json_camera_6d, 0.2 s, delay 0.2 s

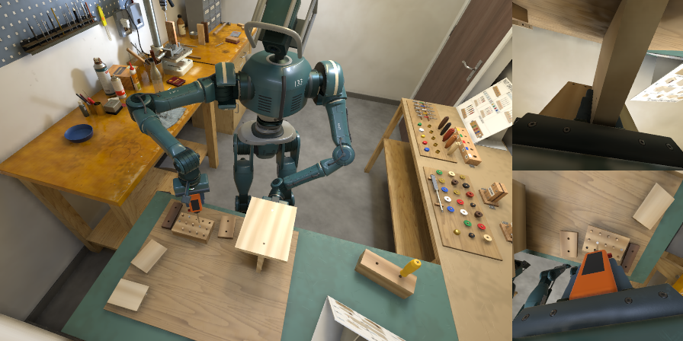R -220 113 905, -6 67 74, -96 16 -22, 42. L 51 216 978, -25 69 -67, 97 22 -13, 18. Base. Camera 978, 5 -67 -74
{"right": {"position": [-0.220, 0.113, 0.905], "rotation": [0.264, 0.727, -0.634, -0.963, 0.157, -0.221], "gripper": 0.042}, "left": {"position": [0.051, 0.216, 0.978], "rotation": [-0.054, 0.686, 0.726, 0.966, 0.219, -0.135], "gripper": 0.018}, "base": [0.000, 0.000, 0.000]}

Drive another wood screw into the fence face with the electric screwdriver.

{"right": {"position": [-0.222, 0.119, 0.907], "rotation": [0.261, 0.725, -0.638, -0.964, 0.162, -0.210], "gripper": 0.032}, "left": {"position": [0.050, 0.216, 0.978], "rotation": [-0.055, 0.682, 0.729, 0.966, 0.220, -0.133], "gripper": 0.001}, "base": [0.000, 0.000, 0.000]}
